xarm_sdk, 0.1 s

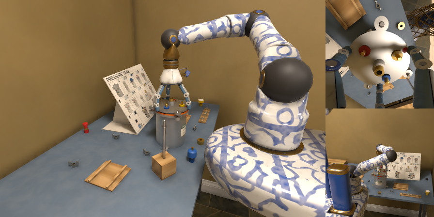R 401 -159 177, -2 1 -100, -45 89 2, 131, tips 0 -76 147, 66 38 148, -59 34 148. Base. Camera 201 533 453, 30 -88 -38, -95 -32 0
arm.set_servo_cartesian([401.2, -159.4, 176.5, 178.7, -0.8, -153.4])
arm.set_gripper_position(783)
arm.move_thumb(0.0, -76.0, 146.6)
arm.move_index(66.1, 37.9, 148.4)
arm.move_middle(-59.1, 33.9, 147.6)
base.move(0.0, 0.0, 0.0)

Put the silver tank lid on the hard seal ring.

arm.set_servo_cartesian([400.6, -158.8, 172.3, 178.8, -0.8, -153.4])
arm.set_gripper_position(693)
arm.move_thumb(0.0, -46.9, 149.6)
arm.move_index(44.1, 17.9, 152.4)
arm.move_middle(-35.1, 10.9, 147.6)
base.move(0.1, 0.2, 0.0)
